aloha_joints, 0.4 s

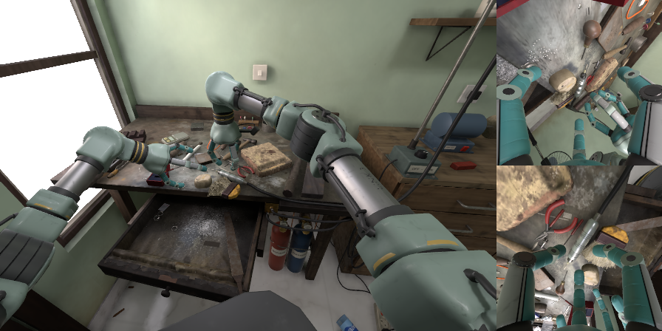R joints 95 18 -83 53 130 -125 -48, 645 -179 78, 2 -4 -100, -60 80 -4, 47, tips 0 -32 147, 27 16 146, -27 16 147. L joints 74 11 -52 55 117 -83 -144, 669 -53 69, 14 -78 -62, 90 -16 40, 125, tips 0 71 147, 61 -35 147, -61 -35 147. Torso joints 210. Base. Head -22 36. Camera 107 -33 462, 75 -30 -59, -37 -93 0
[1.291, 0.186, -0.914, 0.966, 2.038, -1.445, -2.505, 0.88, 0.000, 0.071, 0.147, 0.061, -0.035, 0.147, -0.061, -0.035, 0.147, 1.660, 0.319, -1.447, 0.931, 2.263, -2.174, -0.842, 0.33, 0.000, -0.032, 0.147, 0.027, 0.016, 0.146, -0.027, 0.016, 0.147, 0.210, 0.000, 0.000, 0.000, -0.381, 0.622]

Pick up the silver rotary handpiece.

[1.281, 0.187, -0.912, 0.963, 2.035, -1.441, -2.516, 0.94, 0.000, 0.071, 0.147, 0.073, -0.041, 0.143, -0.061, -0.035, 0.147, 1.655, 0.309, -1.439, 0.916, 2.258, -2.164, -0.848, 0.33, 0.000, -0.032, 0.147, 0.028, 0.016, 0.146, -0.027, 0.016, 0.147, 0.209, 0.000, 0.000, 0.000, -0.381, 0.623]
